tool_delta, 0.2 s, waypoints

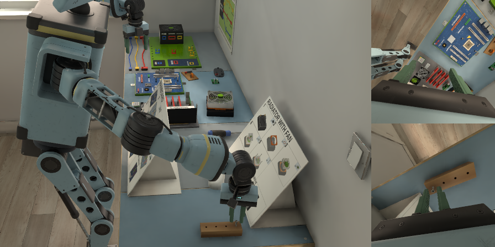R 182 961 987, 1 100 -1, -99 1 13, 20. L -215 758 1887, 0 100 1, 86 -1 51, 82. Base. Camera 1021, 1 53 85, 100 -2 0

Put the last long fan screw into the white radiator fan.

R500499505500500500500 B500500500
